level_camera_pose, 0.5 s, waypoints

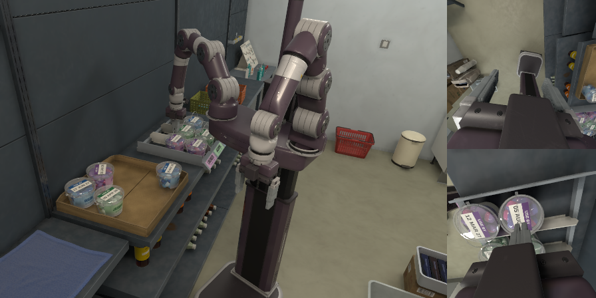R -186 765 1546, 0 100 0, -96 0 29, 3. L 136 563 751, 0 100 0, -79 0 61, 94. Base. Camera 905, 4 49 87, 100 -9 0
R453691637500600500404500529003 L534641438500600500421500561094 B500500500

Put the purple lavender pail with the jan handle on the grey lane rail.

R453692637500600499404500529022
